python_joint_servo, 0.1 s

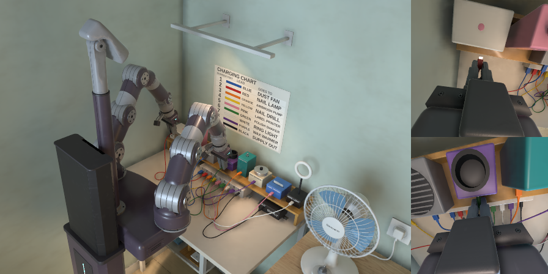R joints -23 43 10 84 -13 29 34, 552 -6 99, 28 0 -96, -1 -100 0, 9. L joints 17 39 -11 109 6 25 -23, 526 319 159, 31 4 -95, 0 -100 -5, 11. Torso joints 661. Base. Camera -642 -956 1154, 64 57 -51, 69 -73 4
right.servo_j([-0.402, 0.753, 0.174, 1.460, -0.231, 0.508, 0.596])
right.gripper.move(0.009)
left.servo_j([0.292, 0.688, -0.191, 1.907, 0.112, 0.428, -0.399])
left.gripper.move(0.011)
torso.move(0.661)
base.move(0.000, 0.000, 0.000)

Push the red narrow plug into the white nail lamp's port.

right.servo_j([-0.394, 0.777, 0.163, 1.427, -0.222, 0.517, 0.577])
right.gripper.move(0.000)
left.servo_j([0.291, 0.693, -0.192, 1.901, 0.110, 0.432, -0.396])
left.gripper.move(0.000)
base.move(0.000, 0.000, 0.001)
